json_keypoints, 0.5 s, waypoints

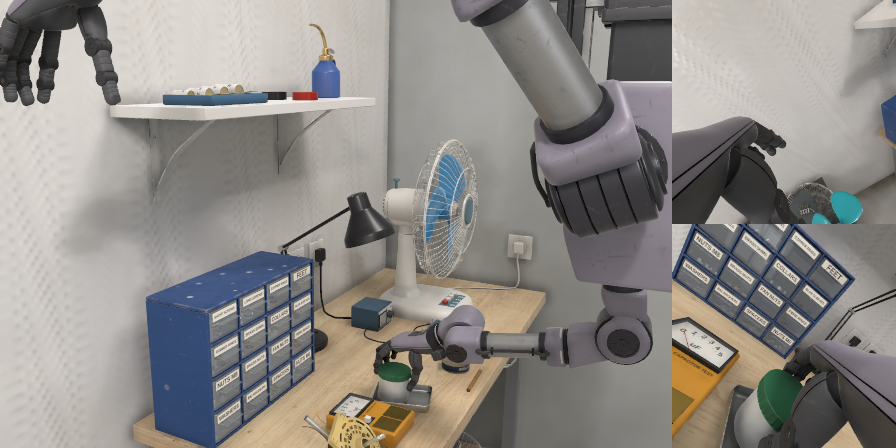R 458 -310 60, 30 -5 -95, 94 -13 30, 68, tips 15 6 124, 24 90 125, 5 89 125, -14 84 122, -36 84 109. L 592 425 714, 0 0 -100, -100 0 0, 96, tips 15 12 123, 26 -105 124, 5 -106 125, -16 -106 122, -40 -102 103. Base. Camera 21 949 729, 41 -88 -23, -91 -42 0
{"right": {"points": [422.2, -304.0, 174.6, 416.6, -303.7, 46.8, 500.0, -315.6, 73.7], "thumb": [15.1, 6.1, 124.4], "index": [24.4, 89.6, 125.1], "middle": [5.0, 89.4, 125.0], "ring": [-14.1, 83.6, 121.8], "little": [-35.7, 83.5, 109.1]}, "left": {"points": [591.9, 425.1, 833.8, 534.1, 425.1, 713.8, 650.1, 425.0, 713.9], "thumb": [15.0, 12.0, 123.1], "index": [25.9, -105.4, 124.4], "middle": [5.0, -106.2, 125.3], "ring": [-16.1, -106.4, 121.7], "little": [-39.7, -102.0, 103.2]}, "base": [0.0, 0.0, 0.000]}

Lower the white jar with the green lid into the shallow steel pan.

{"right": {"points": [422.6, -303.6, 172.9, 424.1, -304.3, 47.4, 493.4, -314.2, 69.8], "thumb": [16.7, 22.5, 123.3], "index": [23.9, 79.7, 125.7], "middle": [5.0, 84.0, 124.7], "ring": [-14.2, 84.3, 121.7], "little": [-35.3, 83.6, 109.0]}, "left": {"points": [592.0, 425.2, 834.0, 534.1, 425.1, 713.9, 650.1, 425.0, 714.0]}}
